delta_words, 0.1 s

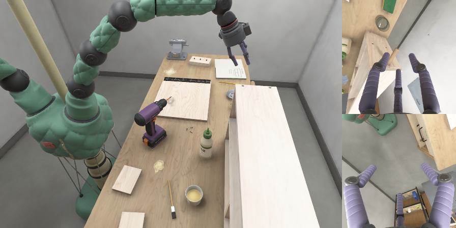R -636 325 310, 0 100 0, 98 0 -20, 102. L 279 415 756, 46 88 -10, 60 -24 76, 51. Camera 812, -4 68 73, 100 6 0

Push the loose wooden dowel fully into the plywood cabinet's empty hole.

R right 0 tipaway 0 L left 1 up 1 away 2 tipaway 0
